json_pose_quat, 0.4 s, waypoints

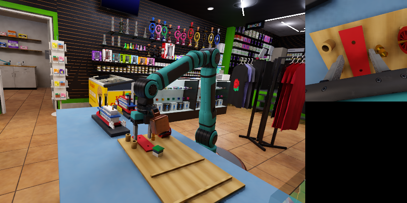R 721 87 36, 0 0 -100, -99 11 0, 61. Camera 1092 627 344, -59 -78 -21, -80 59 7
{"arm": {"position": [0.721, 0.087, 0.036], "rotation": [0.001, -0.666, 0.746, -0.002], "gripper": 0.061}}

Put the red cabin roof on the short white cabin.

{"arm": {"position": [0.721, 0.087, 0.023], "rotation": [0.001, -0.670, 0.743, -0.002]}}
